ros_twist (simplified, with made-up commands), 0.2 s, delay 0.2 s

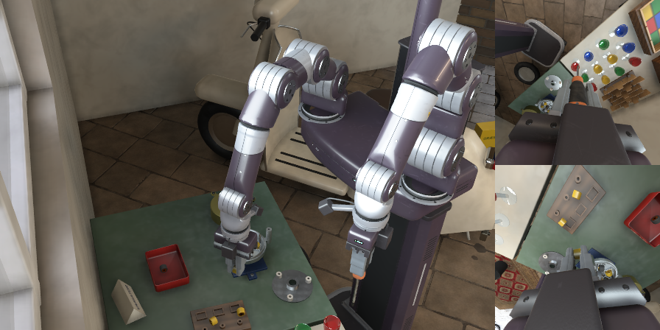R 463 -13 132, 1 1 -100, 51 -86 0, 14. L 336 269 336, 0 0 -100, 91 42 0, 30. Base. Camera 979 790 1246, -44 -64 -63, -83 56 0

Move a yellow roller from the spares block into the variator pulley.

right_twist: {linear: {x: -0.161, y: -0.138, z: -0.010}, angular: {x: 0.00, y: 0.01, z: 1.36}}
right_gripper: {position: 0.010}
left_twist: {linear: {x: 0.000, y: 0.000, z: 0.000}, angular: {x: 0.00, y: 0.00, z: 0.00}}
left_gripper: {position: 0.020}
cmd_vel: {linear: {x: 0.000, y: 0.000}, angular: {z: 0.00}}
